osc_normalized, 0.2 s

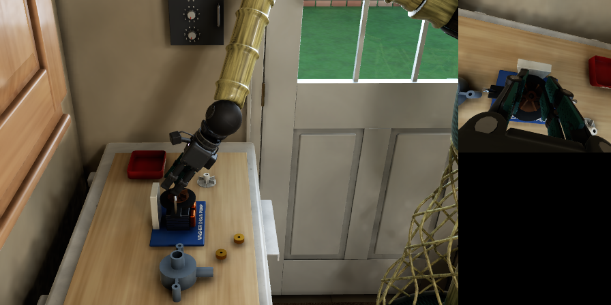R 889 -210 999, 51 -25 -83, -44 -90 0, 32. Base. Camera 1138 869 1738, -30 -81 -51, -94 35 0

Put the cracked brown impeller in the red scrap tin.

[0.000, 0.000, 0.000, 0.000, 0.000, 0.000, 0.85, 0.000, 0.000, 0.000]
